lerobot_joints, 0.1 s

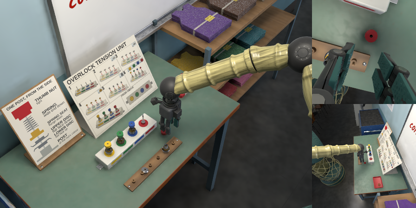R joints 125 16 42 92 -51 -58 34, 796 -43 96, 1 0 -100, 27 -96 0, 42. Torso joints 588. Camera 32 509 1291, 56 -36 -75, -55 -84 -1
{"j1.pos": 125.4, "j2.pos": 16.4, "j3.pos": 41.8, "j4.pos": 92.2, "j5.pos": -51.5, "j6.pos": -58.4, "j7.pos": 34.0, "grip.pos": 38, "t1.pos": 588.1}

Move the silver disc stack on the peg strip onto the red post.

{"j1.pos": 126.7, "j2.pos": 14.7, "j3.pos": 42.5, "j4.pos": 95.6, "j5.pos": -51.0, "j6.pos": -56.9, "j7.pos": 37.9, "grip.pos": 38, "t1.pos": 587.5}
